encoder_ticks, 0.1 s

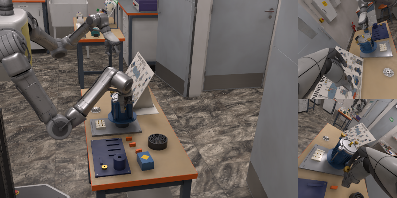R joints 22 14 -10 113 50 -98 -32, 569 -128 174, 1 4 -100, 33 94 4, 9, tips 17 33 122, 18 68 123, 7 48 68, -11 46 60. L joints 23 45 0 122 71 -95 -10, 564 319 308, 0 1 -100, -63 78 1, 18, tips 16 -27 122, 17 -75 123, 7 -47 80, -11 -43 71. Torso joints 853. Base. Camera 335 -1644 963, 21 88 -43, 98 -22 4
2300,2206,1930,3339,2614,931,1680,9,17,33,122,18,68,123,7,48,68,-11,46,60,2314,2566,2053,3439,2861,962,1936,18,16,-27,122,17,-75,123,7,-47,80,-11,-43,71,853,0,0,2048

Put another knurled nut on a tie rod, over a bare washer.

2359,2201,1884,3324,2578,957,1778,0,17,41,119,19,60,120,7,48,68,-11,46,60,2314,2566,2054,3440,2862,962,1937,18,15,-27,122,17,-75,123,7,-47,80,-11,-43,71,853,0,0,2048
